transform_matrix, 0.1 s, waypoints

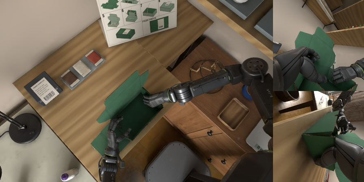R 537 -101 19, 64 -10 -76, 7 99 -7, 5, tips 11 30 103, 17 48 103, 4 48 104, -11 49 101, -23 50 91. L 523 84 88, 1 -99 -12, -87 5 -49, 56, tips 9 -4 104, 18 -72 105, 3 -72 105, -10 -73 102, -20 -54 91. Base. Camera 442 169 943, 17 -26 -95, -72 -69 6
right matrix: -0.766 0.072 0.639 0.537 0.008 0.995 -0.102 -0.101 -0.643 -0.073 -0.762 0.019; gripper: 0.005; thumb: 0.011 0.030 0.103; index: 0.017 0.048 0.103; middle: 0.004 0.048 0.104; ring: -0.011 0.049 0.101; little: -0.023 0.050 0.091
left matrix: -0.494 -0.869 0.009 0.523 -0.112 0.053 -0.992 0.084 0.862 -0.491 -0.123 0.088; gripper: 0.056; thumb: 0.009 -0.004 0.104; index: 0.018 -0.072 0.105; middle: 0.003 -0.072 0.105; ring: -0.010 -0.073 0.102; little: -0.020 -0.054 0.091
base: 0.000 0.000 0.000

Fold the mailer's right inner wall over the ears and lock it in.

right matrix: -0.779 0.057 0.624 0.540 0.000 0.996 -0.091 -0.102 -0.627 -0.070 -0.776 0.019; gripper: 0.000; thumb: 0.015 0.049 0.096; index: 0.017 0.044 0.102; middle: 0.003 0.046 0.103; ring: -0.010 0.048 0.101; little: -0.022 0.050 0.091
left matrix: -0.487 -0.873 0.008 0.524 -0.112 0.054 -0.992 0.083 0.866 -0.484 -0.124 0.087; gripper: 0.057; thumb: 0.008 -0.003 0.104; middle: 0.003 -0.073 0.105; ring: -0.011 -0.073 0.102; little: -0.022 -0.053 0.092
